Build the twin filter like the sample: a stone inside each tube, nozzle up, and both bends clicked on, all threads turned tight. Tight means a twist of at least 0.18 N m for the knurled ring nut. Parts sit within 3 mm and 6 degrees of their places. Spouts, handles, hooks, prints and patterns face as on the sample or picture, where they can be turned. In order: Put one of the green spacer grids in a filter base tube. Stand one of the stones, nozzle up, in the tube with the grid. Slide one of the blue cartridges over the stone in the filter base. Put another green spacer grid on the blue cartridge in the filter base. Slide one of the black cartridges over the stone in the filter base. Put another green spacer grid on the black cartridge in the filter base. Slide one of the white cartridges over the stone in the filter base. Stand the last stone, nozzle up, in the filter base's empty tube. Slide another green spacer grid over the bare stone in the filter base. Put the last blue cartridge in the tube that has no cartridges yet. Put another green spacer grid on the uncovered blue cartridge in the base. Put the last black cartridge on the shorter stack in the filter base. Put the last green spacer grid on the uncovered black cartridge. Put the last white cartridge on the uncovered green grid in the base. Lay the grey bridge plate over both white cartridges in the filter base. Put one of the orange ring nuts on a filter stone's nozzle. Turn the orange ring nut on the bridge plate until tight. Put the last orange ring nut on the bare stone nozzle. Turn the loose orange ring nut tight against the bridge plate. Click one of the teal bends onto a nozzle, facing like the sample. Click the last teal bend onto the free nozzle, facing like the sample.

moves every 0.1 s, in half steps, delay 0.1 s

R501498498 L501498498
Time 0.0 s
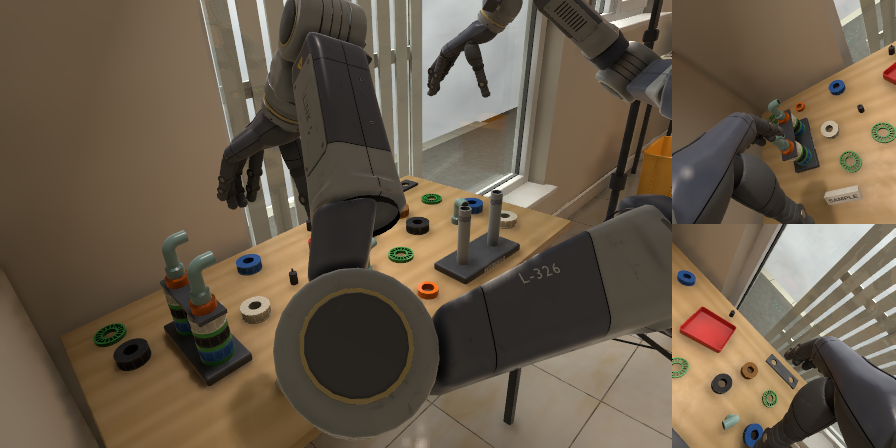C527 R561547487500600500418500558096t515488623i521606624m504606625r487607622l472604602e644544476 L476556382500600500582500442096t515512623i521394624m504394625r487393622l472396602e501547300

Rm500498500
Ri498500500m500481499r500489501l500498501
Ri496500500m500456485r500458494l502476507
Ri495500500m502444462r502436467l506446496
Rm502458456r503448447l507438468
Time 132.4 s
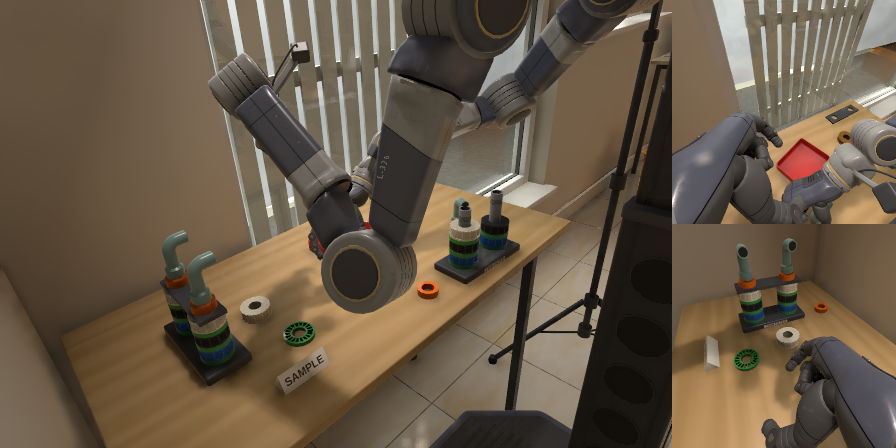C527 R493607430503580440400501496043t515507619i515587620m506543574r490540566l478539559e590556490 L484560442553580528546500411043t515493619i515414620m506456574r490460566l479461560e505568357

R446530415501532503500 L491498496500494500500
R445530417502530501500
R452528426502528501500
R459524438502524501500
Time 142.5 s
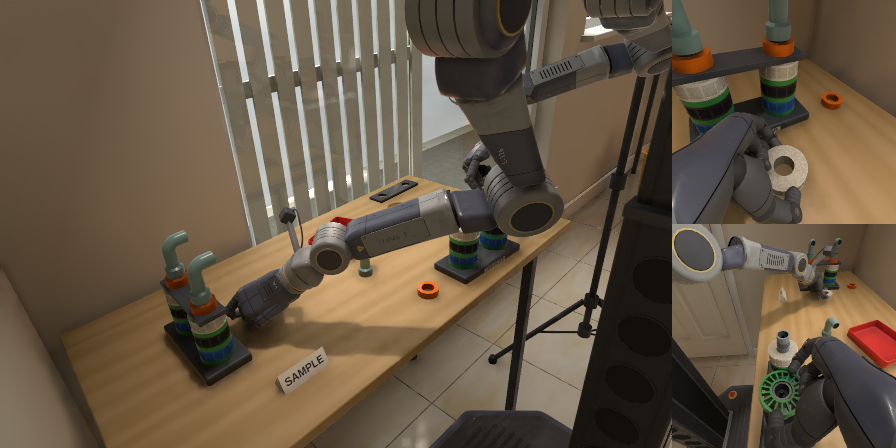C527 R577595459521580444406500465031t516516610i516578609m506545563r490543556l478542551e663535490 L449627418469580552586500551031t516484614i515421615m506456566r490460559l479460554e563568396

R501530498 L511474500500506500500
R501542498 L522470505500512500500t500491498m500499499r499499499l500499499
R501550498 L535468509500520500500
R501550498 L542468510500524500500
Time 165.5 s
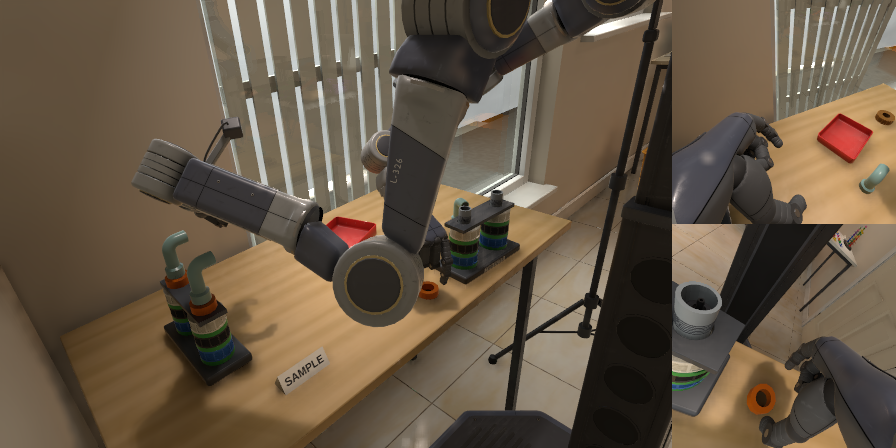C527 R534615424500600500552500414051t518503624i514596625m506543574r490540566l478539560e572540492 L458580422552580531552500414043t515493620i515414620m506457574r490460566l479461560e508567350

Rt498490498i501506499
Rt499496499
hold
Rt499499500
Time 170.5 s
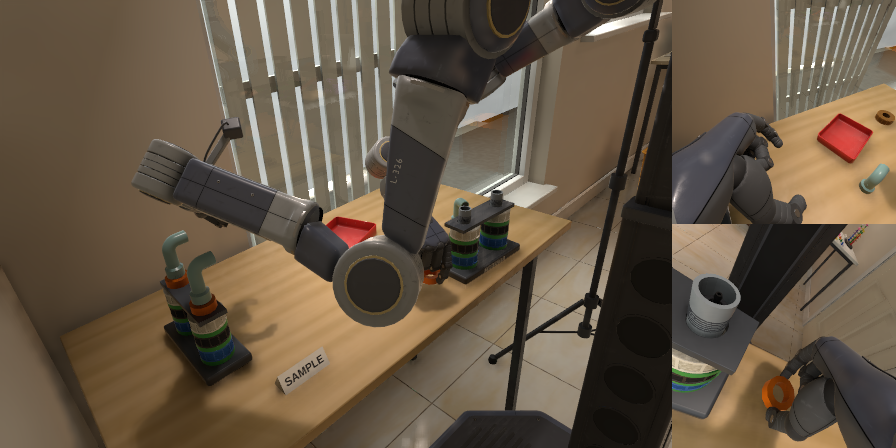C527 R536617426500600500551500414022t515521624i515572625m507545562r490543556l478542551e573542493 L458581422552580531552500414043t515493620i515414620m506457574r490460566l479461560e508567350

R530406522e524458544
R533404525e527458543
R537414530e534460541
R544428535e542466538
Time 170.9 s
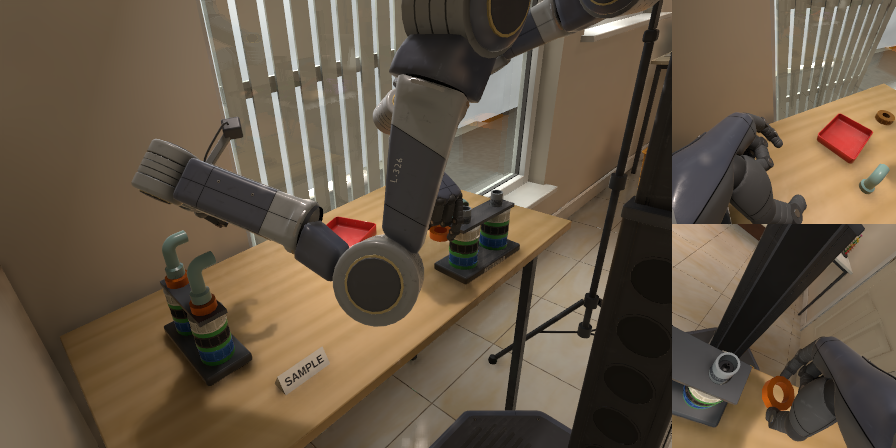C527 R542596431499600500551500414022t515521624i515572625m507545562r490543556l478542551e579532503 L458581422552580531552500414043t515493620i515414620m506457574r490460566l479461560e508567351

R548450539e550474535
R550472540e555484529
R544492535e550494520
R535506529e540498513
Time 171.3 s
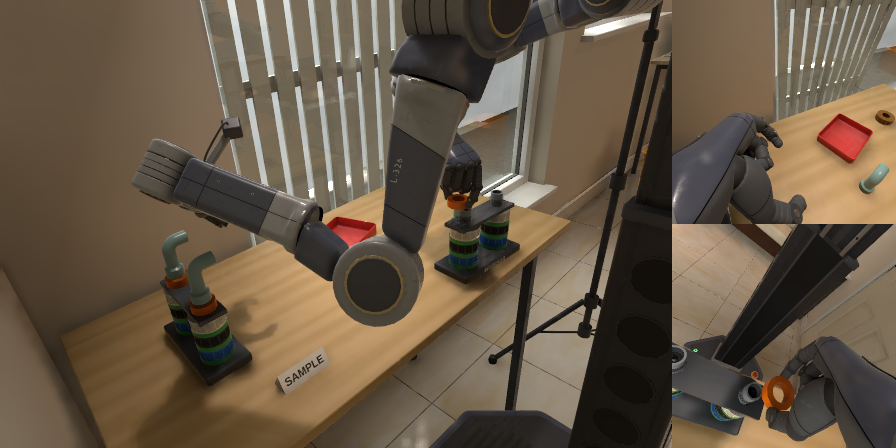C527 R551587439500600500551500414022t515521624i515572625m507545562r490543556l478542551e590526511 L458580422552580531552500414043t515493620i515414620m506457574r490460566l479461560e508567350

R521512516
R508510506
R503506499
hold
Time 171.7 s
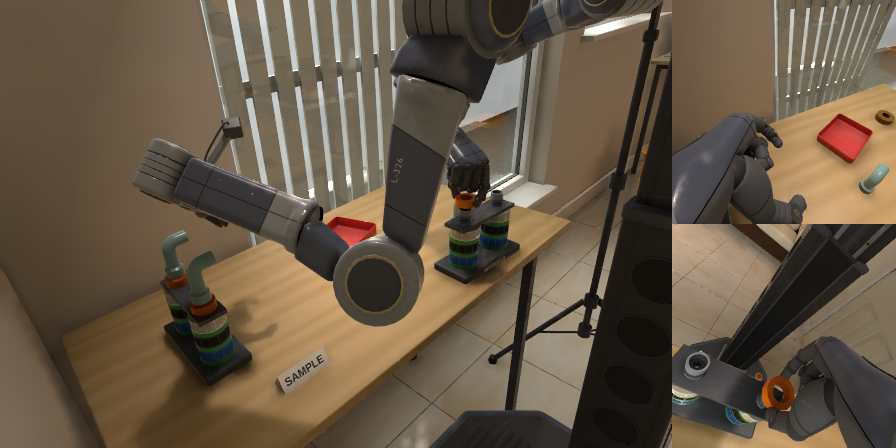C527 R556589443500600500551500414022t515521624i515572625m507545562r490543556l478542551e596526513 L458580422552580531552500414043t515493620i515414620m506457574r490460566l479461560e508567350

hold
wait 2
R502502501
R502504501
R503506499
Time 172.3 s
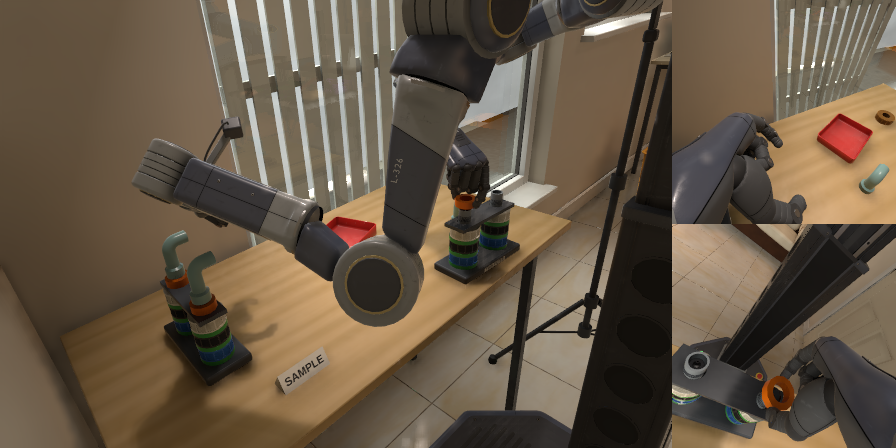C527 R556589443500600500551500414022t515521624i515572625m507545562r490543556l478542551e596527512 L458580422552580531552500414043t515493620i515414620m506457574r490460566l479461560e508567350

R503510499
R503512499
R503510499
R503506499
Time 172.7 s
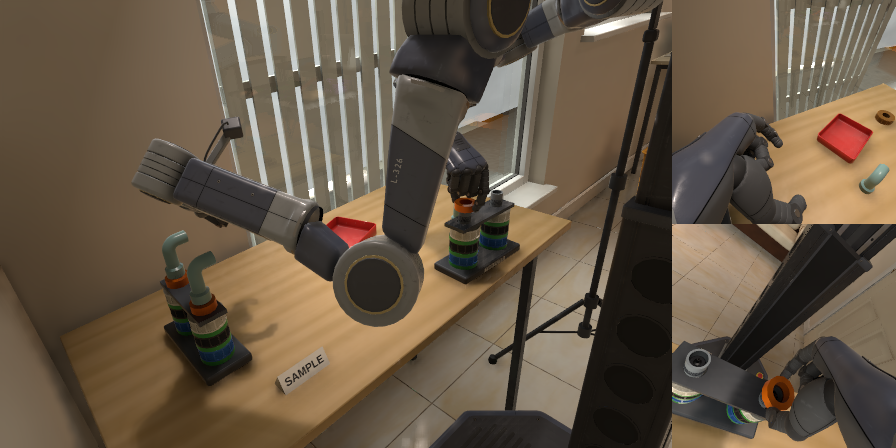C527 R556591443500600500551500414022t515521624i515572625m507545562r490543556l478542551e596528512 L458580422552580531552500414043t515493620i515414620m506457574r490460566l479461560e508567350

hold
hold
hold
R503504499
R503508499
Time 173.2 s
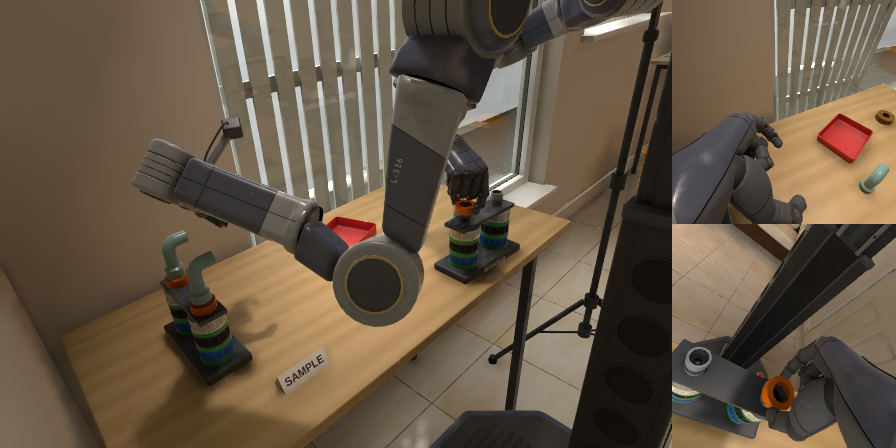C527 R556592443500600500551500414022t515521624i515572625m507545562r490543556l478542551e596528512 L458580422552580531552500414043t515493620i515414620m506457574r490460566l479461560e508567350

R502514501
R502516501t501510498i501489498
R503512499t500503500i500496500
R503508499t500499500i500501500
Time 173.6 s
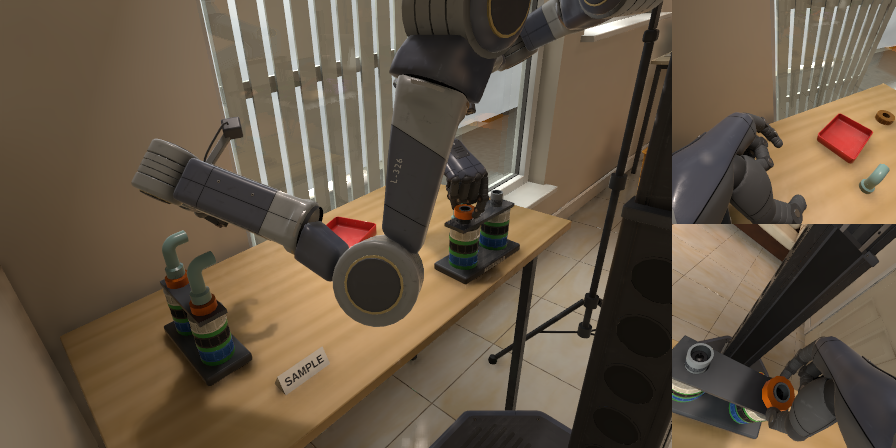C527 R556595443500600500551500414022t515521624i515572625m507545562r490543556l478542551e597530511 L458580422552580531552500414043t515493620i515414620m506457574r490460566l479461560e508567350

Rt500498500i500502500
R502500501t500497500i500503500
Rt500496500i500504500
R501500503t500488500i500512500m500499505r500498504l500498504
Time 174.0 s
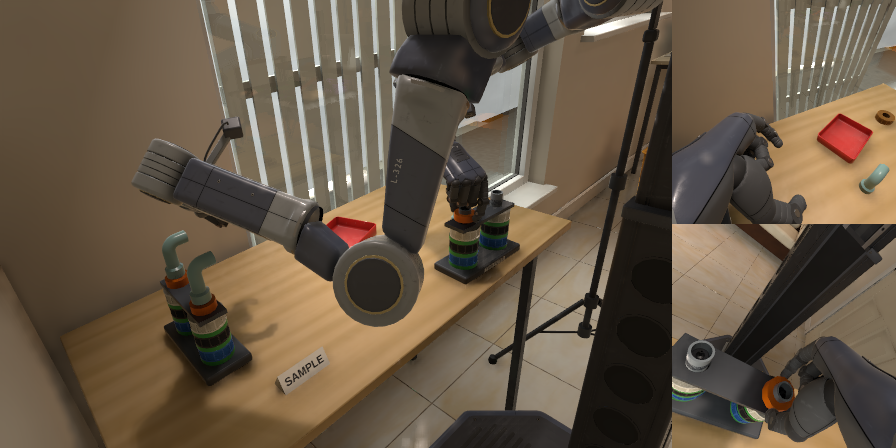C527 R556596443500600500551500414026t515519624i515574625m507545562r490543556l478542551e597530511 L458580422552580531552500414043t515493620i515414620m506457574r490460566l479461560e508567350

R499500506t500483500i500517500m500498507r500499504l500499503
R499502506m500499509r500498507l501498506
R498502505r500500504l500500503
R498502505m500500505r500500504l500500503
